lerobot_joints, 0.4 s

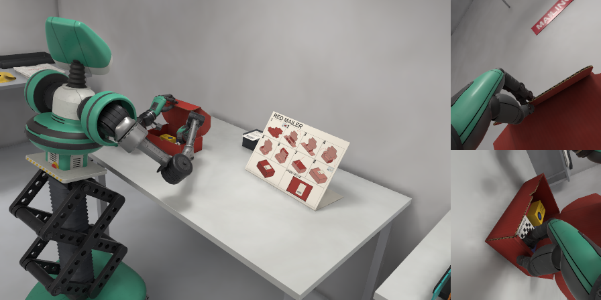R joints 42 38 -31 102 71 -72 -64, 538 -125 56, 39 1 -92, -1 100 1, 3, tips 17 37 124, 26 55 126, 9 56 124, -10 43 56, -22 42 50. L joints 60 29 -80 108 -61 -77 96, 583 14 227, 98 1 -19, -18 -1 -98, 0, tips 16 -40 124, 26 -53 126, 6 -53 124, -10 -43 56, -22 -42 51. Torso joints 220. Base. Camera -749 -1347 858, 72 55 -42, 63 -77 6
{"right_j1.pos": 41.7, "right_j2.pos": 38.3, "right_j3.pos": -31.2, "right_j4.pos": 102.4, "right_j5.pos": 70.9, "right_j6.pos": -71.5, "right_j7.pos": -63.7, "right_grip.pos": 3, "right_thumb_x.pos": 16.6, "right_thumb_y.pos": 37.2, "right_thumb_z.pos": 124.4, "right_index_x.pos": 25.9, "right_index_y.pos": 55.2, "right_index_z.pos": 126.1, "right_middle_x.pos": 9.3, "right_middle_y.pos": 55.6, "right_middle_z.pos": 124.3, "right_ring_x.pos": -10.0, "right_ring_y.pos": 43.1, "right_ring_z.pos": 55.5, "right_little_x.pos": -21.9, "right_little_y.pos": 41.7, "right_little_z.pos": 50.5, "left_j1.pos": 60.2, "left_j2.pos": 29.2, "left_j3.pos": -79.8, "left_j4.pos": 107.9, "left_j5.pos": -61.4, "left_j6.pos": -77.2, "left_j7.pos": 96.2, "left_grip.pos": 0, "left_thumb_x.pos": 15.6, "left_thumb_y.pos": -40.4, "left_thumb_z.pos": 124.2, "left_index_x.pos": 25.7, "left_index_y.pos": -52.6, "left_index_z.pos": 126.3, "left_middle_x.pos": 6.4, "left_middle_y.pos": -53.4, "left_middle_z.pos": 124.3, "left_ring_x.pos": -9.7, "left_ring_y.pos": -43.2, "left_ring_z.pos": 55.6, "left_little_x.pos": -22.1, "left_little_y.pos": -41.8, "left_little_z.pos": 50.6, "t1.pos": 219.9, "forward.pos": 0.0, "left.pos": 0.0, "turn_left.pos": 0.0}

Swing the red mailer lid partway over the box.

{"right_j1.pos": 41.8, "right_j2.pos": 38.1, "right_j3.pos": -31.4, "right_j4.pos": 101.9, "right_j5.pos": 70.9, "right_j6.pos": -71.6, "right_j7.pos": -64.0, "right_grip.pos": 0, "right_thumb_x.pos": 22.5, "right_thumb_y.pos": 74.2, "right_thumb_z.pos": 104.4, "right_index_x.pos": 19.1, "right_index_y.pos": 35.0, "right_index_z.pos": 116.6, "right_middle_x.pos": 5.0, "right_middle_y.pos": 40.3, "right_middle_z.pos": 115.9, "right_ring_x.pos": -10.2, "right_ring_y.pos": 43.4, "right_ring_z.pos": 55.4, "right_little_x.pos": -21.2, "right_little_y.pos": 40.9, "right_little_z.pos": 50.9, "left_j1.pos": 59.7, "left_j2.pos": 28.9, "left_j3.pos": -80.7, "left_j4.pos": 105.7, "left_j5.pos": -63.3, "left_j6.pos": -77.0, "left_j7.pos": 98.2, "left_grip.pos": 0, "left_thumb_x.pos": 18.5, "left_thumb_y.pos": -74.7, "left_thumb_z.pos": 105.1, "left_index_x.pos": 18.3, "left_index_y.pos": -32.0, "left_index_z.pos": 115.9, "left_middle_x.pos": 4.7, "left_middle_y.pos": -36.9, "left_middle_z.pos": 114.8, "left_ring_x.pos": -9.8, "left_ring_y.pos": -43.4, "left_ring_z.pos": 55.5, "left_little_x.pos": -21.7, "left_little_y.pos": -41.8, "left_little_z.pos": 50.6, "t1.pos": 219.3, "forward.pos": 0.0, "left.pos": 0.0, "turn_left.pos": 0.0}
